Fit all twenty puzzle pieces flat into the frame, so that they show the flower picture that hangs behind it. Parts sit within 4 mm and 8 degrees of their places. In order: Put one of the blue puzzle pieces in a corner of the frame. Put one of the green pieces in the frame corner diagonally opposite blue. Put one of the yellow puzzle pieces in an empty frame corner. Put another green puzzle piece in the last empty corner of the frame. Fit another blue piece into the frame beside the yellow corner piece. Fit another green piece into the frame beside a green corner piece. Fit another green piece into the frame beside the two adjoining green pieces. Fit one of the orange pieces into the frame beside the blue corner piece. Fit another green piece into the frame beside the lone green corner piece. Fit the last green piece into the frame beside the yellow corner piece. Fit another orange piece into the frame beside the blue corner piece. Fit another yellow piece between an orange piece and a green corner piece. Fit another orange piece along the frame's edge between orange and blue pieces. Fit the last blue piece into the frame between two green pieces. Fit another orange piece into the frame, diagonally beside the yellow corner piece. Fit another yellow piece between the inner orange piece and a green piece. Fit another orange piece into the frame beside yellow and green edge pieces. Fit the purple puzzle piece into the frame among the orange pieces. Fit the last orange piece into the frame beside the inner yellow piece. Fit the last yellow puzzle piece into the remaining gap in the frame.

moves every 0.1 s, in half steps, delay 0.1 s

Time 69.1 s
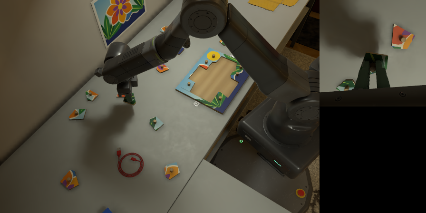C556 R457716410499600500499500600011e518597382

R618502551500516500500
R618500551500516500500
R618500551499516498500
R618502551500516497500
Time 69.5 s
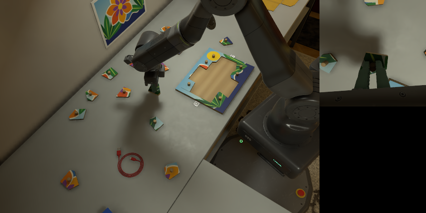C556 R482716421499600499511501599011e530587388

R618502551502516499500
R618502551502516499500
R618502551500516500500
R618502551500516500500
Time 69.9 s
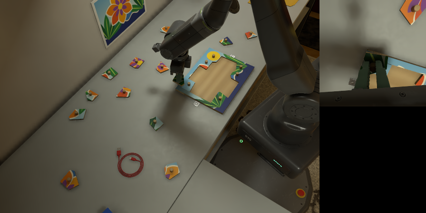C556 R507716432500600500523501597011e541581395

R618500551502516499500
R618500551502516499500
R618502551500516497500
R615502550500514497500
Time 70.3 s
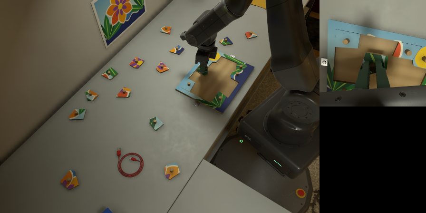C556 R532716442499600499535501594011e552577403

R611502548502514499500
R603504544502514499500
R585510535502512499500
R562518528502508499500
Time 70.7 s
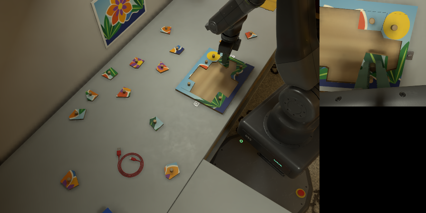C556 R555717452499600499545501590011e564576411

R536530517
R516536508500502500500
R506534501500502500500
R502526499
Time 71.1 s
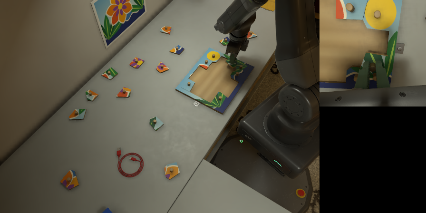C556 R562723456499600499547501588011e566579419

R500514497
hold
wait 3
R498502497
R496504495
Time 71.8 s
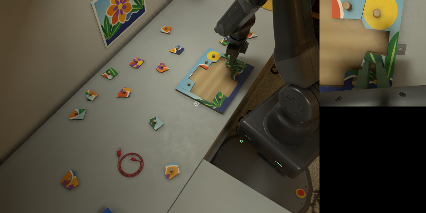C556 R562725456499600500548501588011e564581422

hold
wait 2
R500502500
R500506500
R500510500
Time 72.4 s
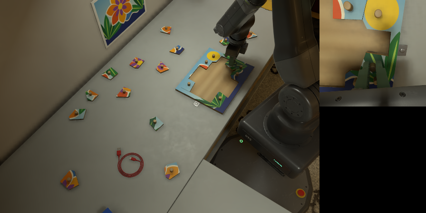C556 R562726456499600500548501588011e564582422

R502512499
R503512498
R503510498
R503508498
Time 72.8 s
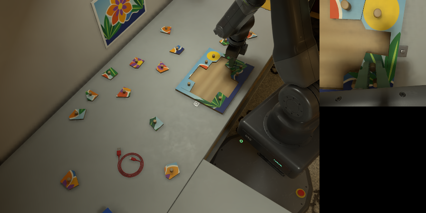C556 R562728456500600500548501588011e563583424

R503508498
hold
R500504497
hold
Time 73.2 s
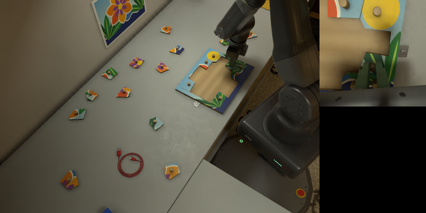C556 R562729456500600500548500588011e563584424

hold
R500502497
hold
hold
hold
R500502497500500500513
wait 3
R499500498
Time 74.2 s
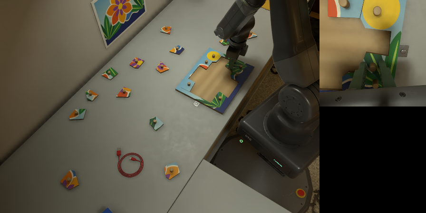C556 R562729456500600500548500588024e563584424

R499492498
R499480498
R496468495502498499500
R488460494502494499500
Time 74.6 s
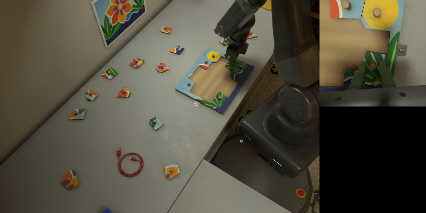C556 R562725456500600500547500588024e564582423

R466462486499484498500
R443470478499474498500
R418484470499462496500
R399494464499452496500
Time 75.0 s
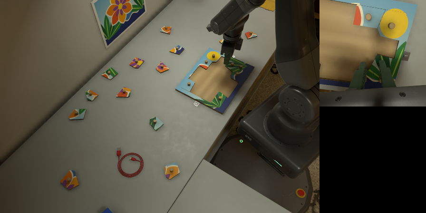C556 R553718453501600500534500594024e564578414

R387502459499444496500
R383502457499442496500
R381502458499442496500
R380502459499442496500
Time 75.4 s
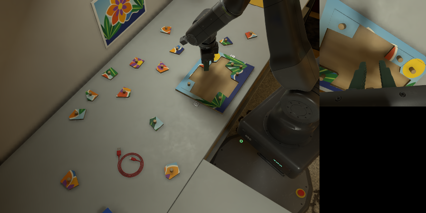C556 R529718444506600501494500600024e551579406

R380502459500442497500
R381502458502442496500
R381502458502442496500
R380502459503442498500
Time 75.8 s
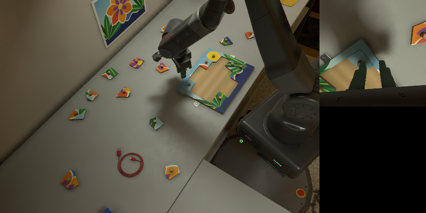C556 R503718436509600504452500588024e538584398

R381502461503442498500
R381502461503442498500
R379500462503442498500
R379500462504442499500
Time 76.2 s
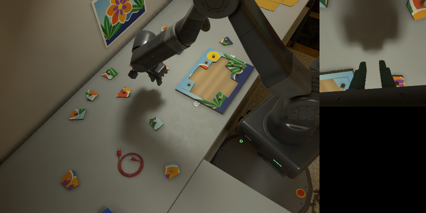C556 R477718427508599510420500559024e526591390

R381502461504442499500
R381502461504442499500
R378500460503444500500
R378500460504444502500
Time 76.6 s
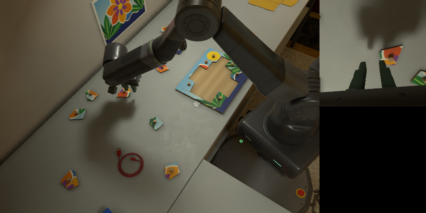C556 R451718419504599516402501520024e515600383

R380500459504442502500
R380500459505442504500
R379500462505442504500
R381500461505442504500
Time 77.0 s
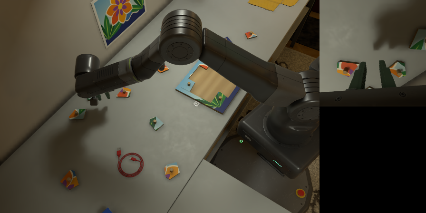C556 R424718410496598519403500477024e505613377

R389504464505446504500
R401506468504454505500
R426514476502466503500
R451520482501476502500
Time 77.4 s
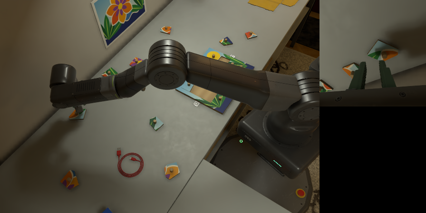C556 R401719403487597519418501443024e495632373

R475522491500486503500
R492516496
R500508500
hold
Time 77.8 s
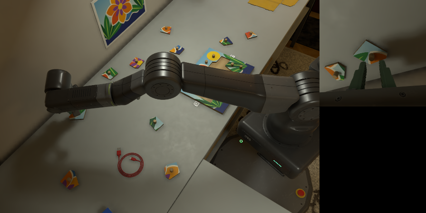C556 R396723401485597518423500436024e492642372

hold
hold
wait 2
R507498502
hold
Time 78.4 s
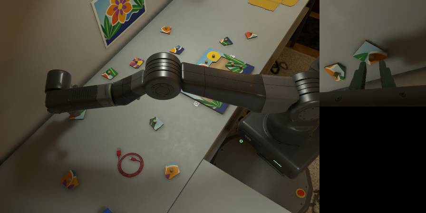C556 R396723401485597518423500437024e492642372

hold
hold
R502508499
R502518499
R503526500
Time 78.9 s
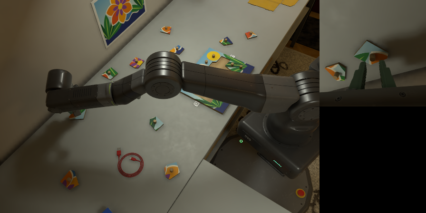C556 R396723401485597518423500437024e492642372

R503528500
R503522500
R503514500
R503506500501498502500
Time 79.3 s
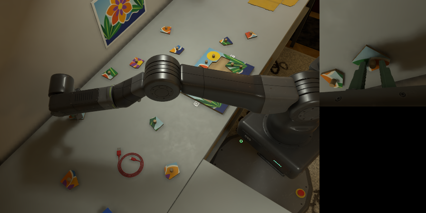C556 R396729401485597518423500437024e491645372

hold
hold
R502498499500500500476
hold
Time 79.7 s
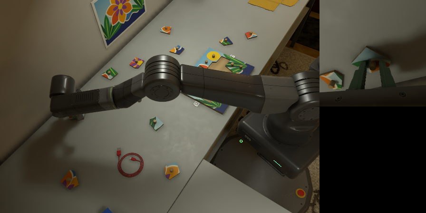C556 R396730402484597519423500436024e491645372

hold
hold
hold
hold
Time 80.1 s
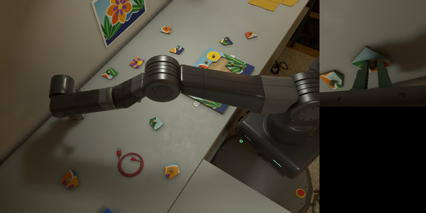C556 R396729401484597519423500436012e491645372

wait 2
R503488500
R506476501500502500500
R511460501500504500500
R518450504500508500500
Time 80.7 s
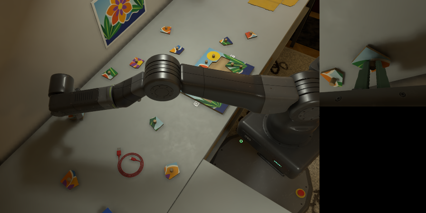C556 R396727402485597519423500436011e492643372

R542450508500518500500
R569460515500530500500
R597474521500544500500
R617490523500554500500
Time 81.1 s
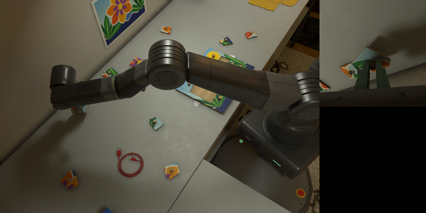C556 R404717403487597521415500447011e497629372

R628498525502558499500
R632500527500560497500
R632502527499562498500
R632502527499562498500
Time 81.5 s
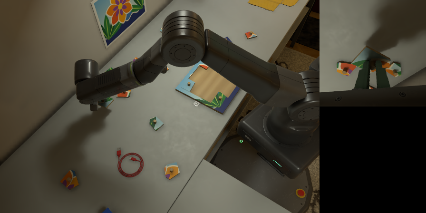C556 R430716409496597524401500486011e507610374

R632500524499560498500
R632500524502560499500
R631502525502562499500
R631502525499562498500
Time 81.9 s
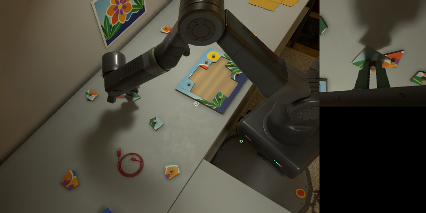C556 R458716414507597523405499531011e517597378

R631502525499562498500
R630500524500560500500
R630500524500560500500
R630500524499560498500
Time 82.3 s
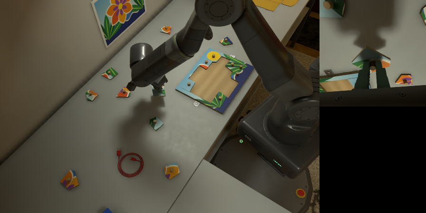C556 R486716419516597517428500570011e528588383

R627502520500560497500
R619502519502556499500
R601508516500548500500
R578516513500536500500
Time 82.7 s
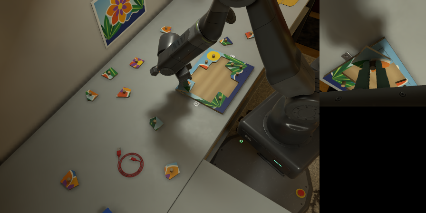C556 R512716424522597509465500594011e538582389

R547526509500522497500
R522534503500510500500
R507534499500504500500
R504526499
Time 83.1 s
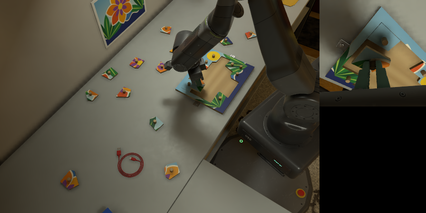C556 R524721426524597504483500599011e538582394

R500514500
hold
hold
hold
